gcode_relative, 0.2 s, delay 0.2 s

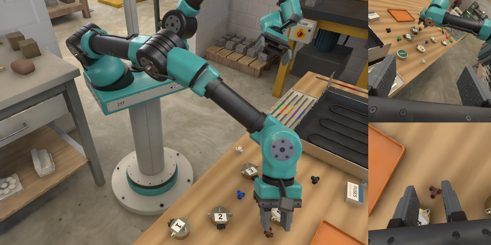R 906 -56 861, 43 -27 -86, -52 -85 0, 36. L 510 293 1043, 73 -66 -20, -56 -73 39, 94. Camera 1074 -411 1444, -66 40 -64, 52 85 0

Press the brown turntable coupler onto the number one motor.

T1 G91 G1 X0.1 Y-5.9 Z-11.9 A-0.1 B0.0 C-0.5 S36.5
T2 G91 G1 X0.0 Y-0.1 Z0.0
